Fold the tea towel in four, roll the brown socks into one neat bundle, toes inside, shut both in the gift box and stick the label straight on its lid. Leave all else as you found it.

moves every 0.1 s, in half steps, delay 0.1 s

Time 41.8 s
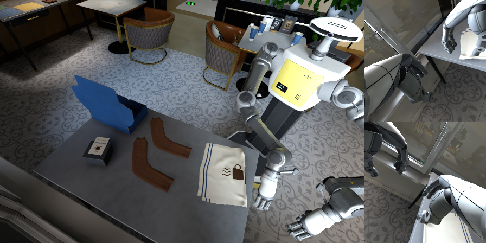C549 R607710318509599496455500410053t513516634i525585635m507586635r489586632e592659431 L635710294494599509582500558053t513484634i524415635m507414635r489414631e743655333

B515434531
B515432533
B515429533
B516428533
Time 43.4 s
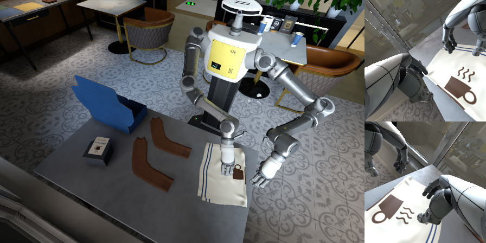C549 R570710357510599499492500400053t513516634i525585635m507586635r489586632e516659457 L605710345491599506554500584053t513484634i524415635m507414635r489414631e691655422

B509456521
B508460519
B507466516
B506471513
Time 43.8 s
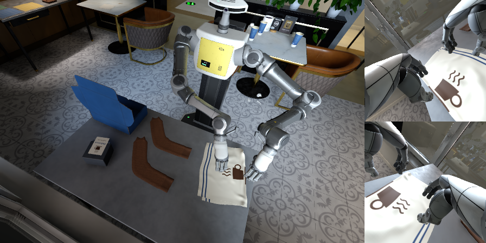C549 R564710362510599500497500400053t513516634i525585635m507586635r489586632e504659459 L599710352491599505550500587053t513484634i524415635m507414635r489414631e681655433

B505478510
B503484508
B502489505
hold
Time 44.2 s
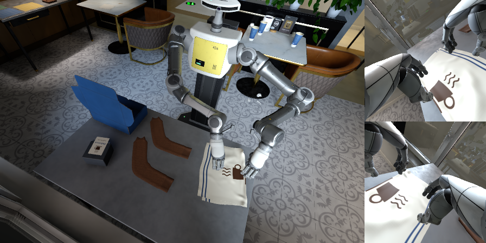C549 R561710364510599500500500400053t513516634i525585635m507586635r489586632e498659459 L597710355491599505547500588053t513484634i524415635m507414635r489414631e676655438

hold
hold
hold
hold
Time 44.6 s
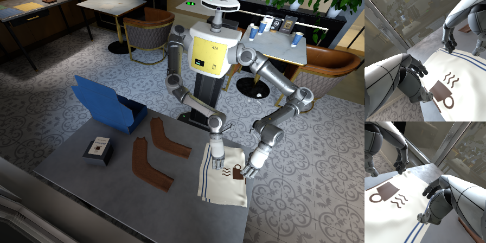C549 R561710364510599500500500400053t513516634i525585635m507586635r489586632e498659459 L597710355491599505547500588053t513484634i524415635m507414635r489414631e676655438

hold
hold
hold
R500528502500498500500e512498498 L499528504500498500500
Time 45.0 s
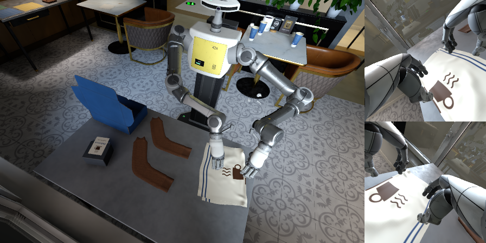C549 R560710364510599500500500400053t513516634i525585635m507586635r489586632e498659459 L596710355491599505547500588053t513484634i524415635m507414635r489414631e676655438

R500558502500496500500e512496500 L499560506500496500500
R498570500500496500500e516498502 L499574508500494500500
R498564500498496500500e520498499 L497568506
R498554502498496500500e522498499 L497558506498496500500
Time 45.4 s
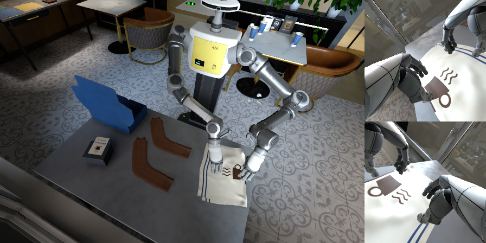C549 R561724364510599501503500400053t513516634i525585635m507586635r489586632e500658459 L596724356490599505545500589053t513484634i524415635m507414635r489414631e674664440

R498542502e526500500 L499544506
R499532504e525504503 L499534506
R499524504e521506505 L499526504500500498500
R499512504 L498514502
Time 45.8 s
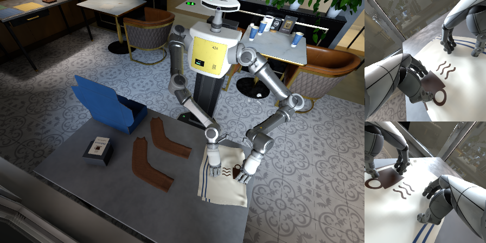C549 R561732363510599500504500400053t513516634i525585635m507585634r489586632e503658459 L596732356490599504544501590053t513484634i524415635m507415635r489414631e672669441

hold
Rt501504500i500497500m500498501r500496500 Lt501496500i500503500m500503501r500504500
Rt501505500i500495500m500496501r500495500 Lt501494500i500505500m500504501r500505500
Ri500495500r500495500 Li500505500m500504501r500505500
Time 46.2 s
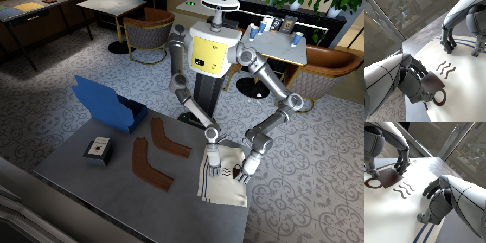C549 R561732363510600500504499400049t513518634i525582635m507585634r489583632e504658459 L596732356491600504544501590049t513483634i524418636m507417635r489417632e672669441

Rt501504500i500495500m500496501r500495500 Li500505500m500504501r500505500
Rt501504500i500495500m500496501r500494500 Lt501496500i500505500m500504500r500505500
Ri500496500r500494500 Lt501496500i500505500m500504500r500505500
Rt501504500i500496500m499496501r500494500 Lt501496500i500505500m500504500r500505500
